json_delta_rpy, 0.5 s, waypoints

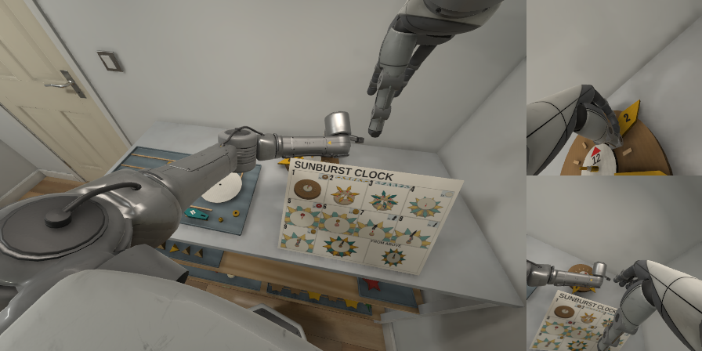R 449 1 1325, 0 0 -100, 100 0 0, 104, tips 9 -10 133, 25 112 135, 7 113 135, -11 113 131. L 819 50 904, 0 0 -100, -99 -13 0, 0, tips 19 -44 122, 21 -56 123, 7 -47 79, -11 -43 70. Base. Head 26 49. Camera 127 34 1479, 59 29 -76, 44 -90 0

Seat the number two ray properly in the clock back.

{"right": {"thumb": {"thumb_x": 0.0, "thumb_y": 0.1, "thumb_z": 0.0}, "index": {"index_x": 0.0, "index_y": -0.1, "index_z": 0.0}, "ring": {"ring_x": 0.0, "ring_y": -0.1, "ring_z": 0.0}}, "left": {"position": {"x": 0.0, "y": -0.1, "z": -13.2}, "rotation": {"roll": 0.0, "pitch": -0.1, "yaw": 0.0}, "thumb": {"thumb_x": 2.9, "thumb_y": -12.4, "thumb_z": -5.9}, "index": {"index_x": 2.0, "index_y": 12.2, "index_z": -7.9}, "middle": {"middle_x": 0.0, "middle_y": 0.0, "middle_z": -6.0}, "ring": {"ring_x": 0.0, "ring_y": -1.0, "ring_z": -5.1}}, "base": {"forward": -0.1, "left": 0.1, "turn_left": 0.0}}
